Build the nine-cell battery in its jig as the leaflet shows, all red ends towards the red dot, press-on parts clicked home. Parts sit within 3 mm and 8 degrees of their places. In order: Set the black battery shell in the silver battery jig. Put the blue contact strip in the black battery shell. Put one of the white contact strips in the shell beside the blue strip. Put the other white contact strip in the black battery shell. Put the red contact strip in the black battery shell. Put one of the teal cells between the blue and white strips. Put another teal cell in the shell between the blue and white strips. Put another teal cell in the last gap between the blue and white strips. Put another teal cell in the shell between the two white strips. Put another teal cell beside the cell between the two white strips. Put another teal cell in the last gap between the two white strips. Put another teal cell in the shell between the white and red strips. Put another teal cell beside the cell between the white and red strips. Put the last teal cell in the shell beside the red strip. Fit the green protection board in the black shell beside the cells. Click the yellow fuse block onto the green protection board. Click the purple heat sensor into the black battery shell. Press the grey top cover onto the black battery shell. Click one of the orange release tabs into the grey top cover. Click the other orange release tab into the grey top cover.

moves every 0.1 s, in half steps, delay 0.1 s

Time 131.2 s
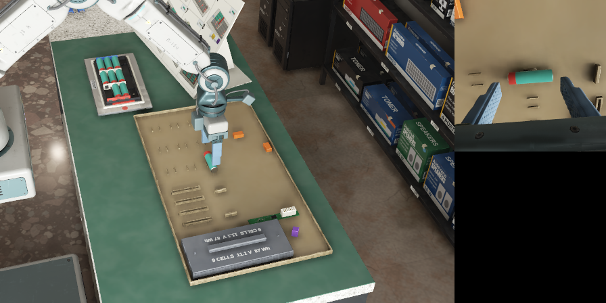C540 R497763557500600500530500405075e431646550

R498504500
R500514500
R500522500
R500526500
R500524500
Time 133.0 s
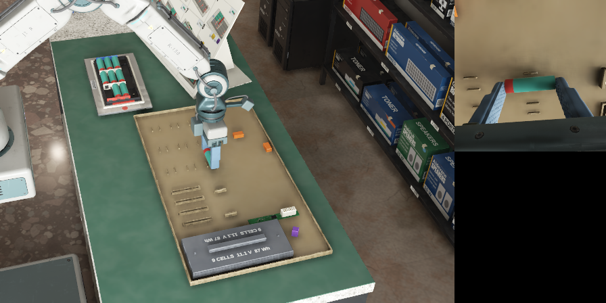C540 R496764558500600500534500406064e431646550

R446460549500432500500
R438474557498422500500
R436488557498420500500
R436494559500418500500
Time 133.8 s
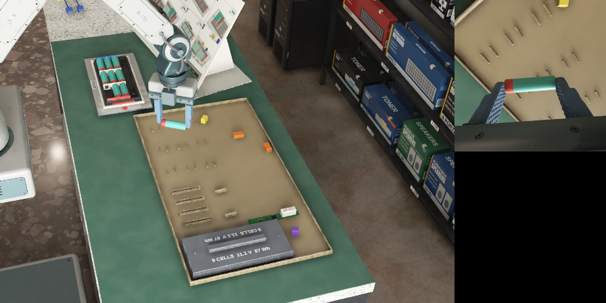C540 R470758581500600500600500492064e418634552

R438500559500418500500
R436498559500420500500
R434500559500420500500
R436500559500420500500
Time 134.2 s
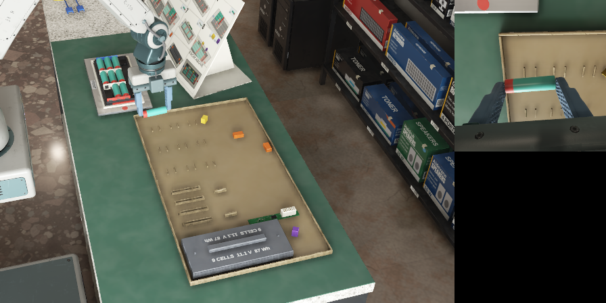C540 R456758593501600500586500550064e415632554

R436500559498420500500
R436500559498418500500e502502508
R436500559500418500500e505504507
R438500557500420502500e506506511
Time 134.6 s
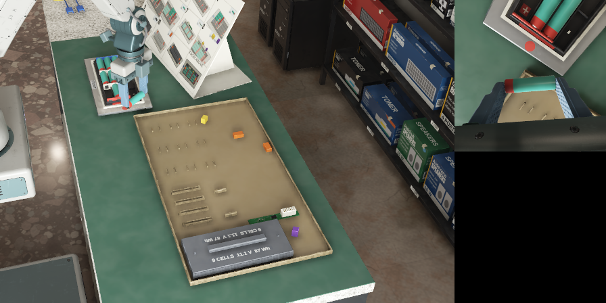C540 R443758606501600500542500591064e415632556

R436502557500420502500
R436504557500422500500
R443506552500428500500
R457512541500446500500
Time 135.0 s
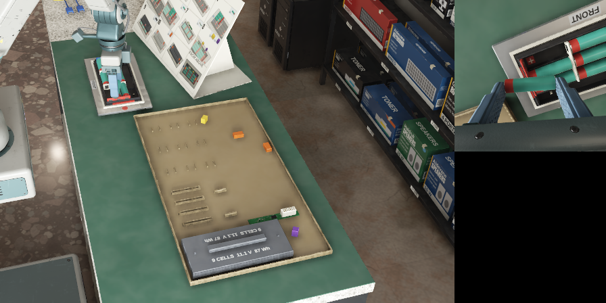C540 R430759618500600499486501599064e416634561

R474514525502466500500
R488508510502484500500
hold
hold
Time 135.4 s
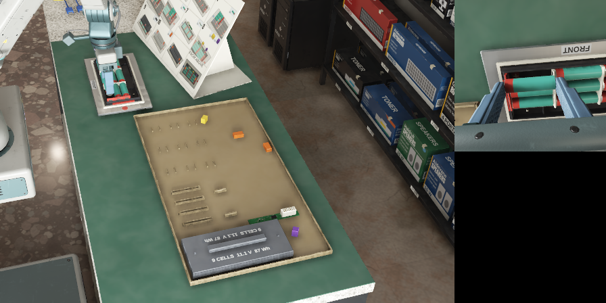C540 R426761621500600500470500596064e418636563

hold
R500500500
R500504500
R500508500
R500510500
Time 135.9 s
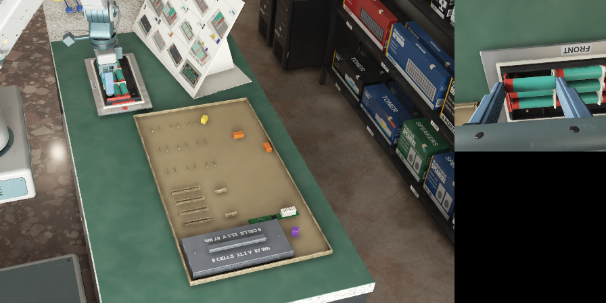C540 R426761621500600500471500596064e418636563

R500510500
R500512500
R500512500
R500512500
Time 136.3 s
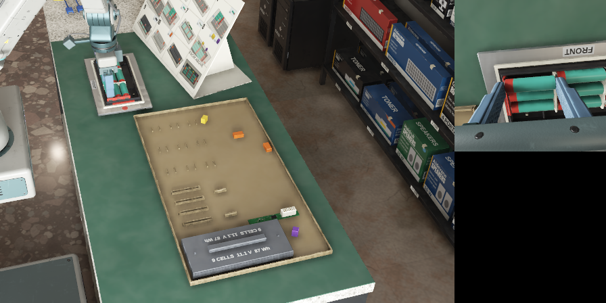C540 R426764621500600500471500596064e419637565

R500510500
R500508500
hold
hold
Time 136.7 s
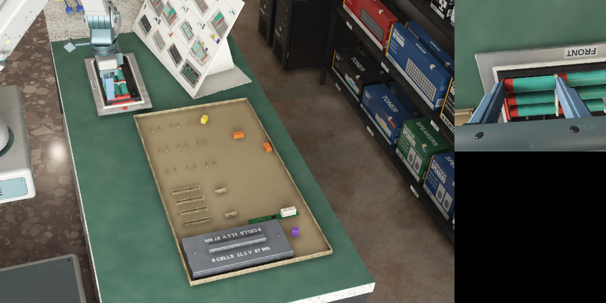C540 R426766621500600500471500596064e420638566

R500502500500500500511
hold
hold
hold
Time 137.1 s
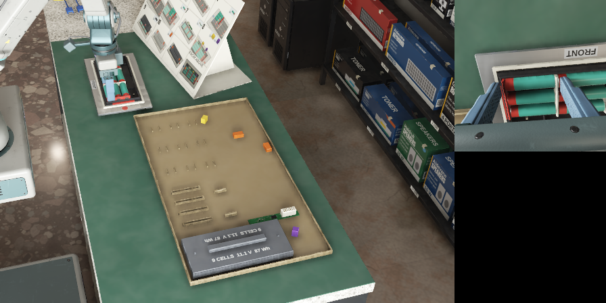C540 R426766621500600500471500596075e420638566

hold
R505488495500502500500
R510470490500504500500
R531468472498512500500
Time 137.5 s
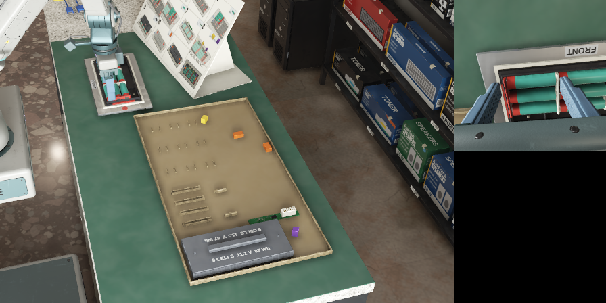C540 R427764620500600500472500596075e420638565

R557478446498522500500
R576490430498530500500
R581496425498532498500
R581500425498532498500
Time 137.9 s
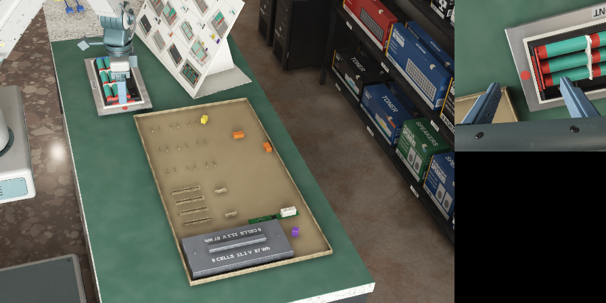C540 R441760607500600499491501600075e419635554

R581500425498530498500
R581500425498530498500
R581500425498532498500
R579500426498532498500
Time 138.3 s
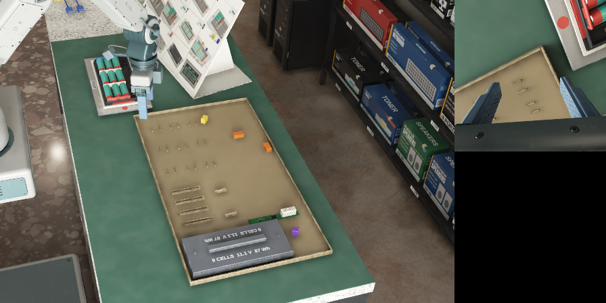C540 R456760594501600498511502599075e421637547

R579498426497530496500
R581500425497530496500
R581500425498532498500
R581500425498532498500
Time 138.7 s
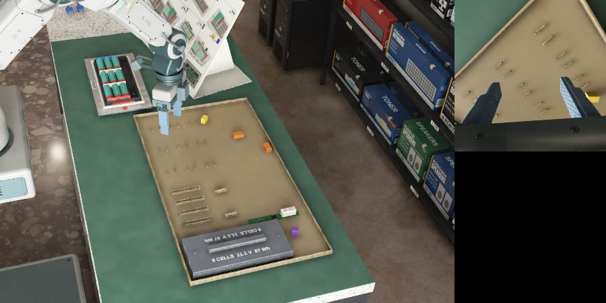C540 R476760576501600496537504593075e425641539

R579500426497532496500
R580500428497530496500
R580498428497530496500
R579500426497532496500
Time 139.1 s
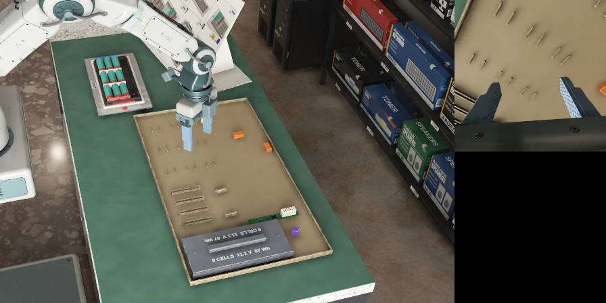C540 R493760560501600493557505582075e430647533

R579500426499532496500
R579500426499530496500
R579500426497530496500
R580500428497532496500
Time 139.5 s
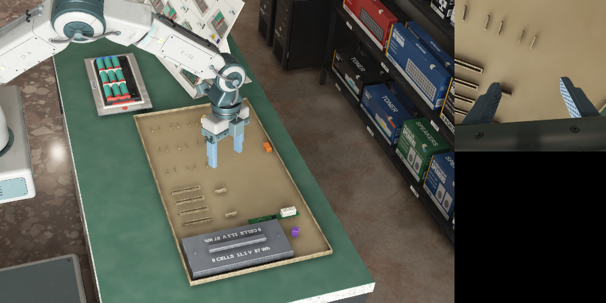C540 R510760545502600492574504567075e436655529

R580500428499532494500
R579500426499530494500
R579500424497530496500
R580504428497530496500
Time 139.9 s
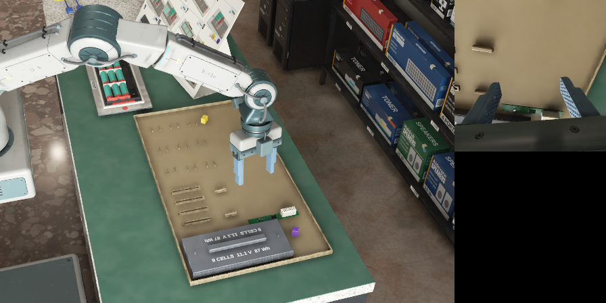C540 R527760529502600490588503548075e444669527

R578506430499530494500
R564510441499526494500
R545516457499518496500
R525514479498510498500
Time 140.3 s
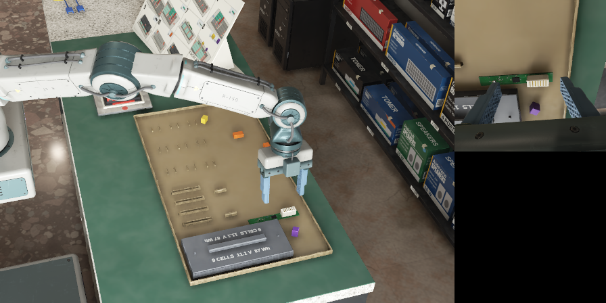C540 R540762517503599489595500531075e452689528

hold
hold
hold
R504502497493498497471
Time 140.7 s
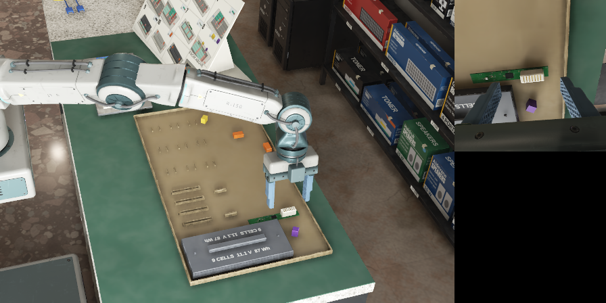C540 R542763516503599488596500529075e453692529

R506506499487498494500
R504512501487498494500
R502518500489498496500
R502522500
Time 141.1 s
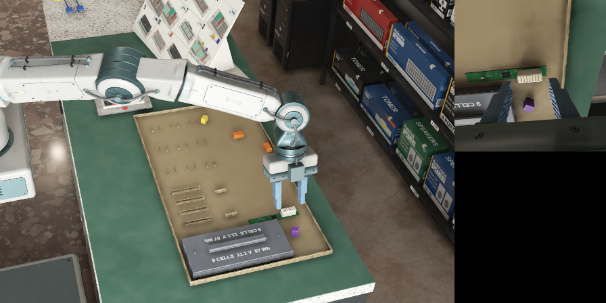C540 R542765516506598481595500531046e453690530

R500522500
R500518500
R500510498
hold
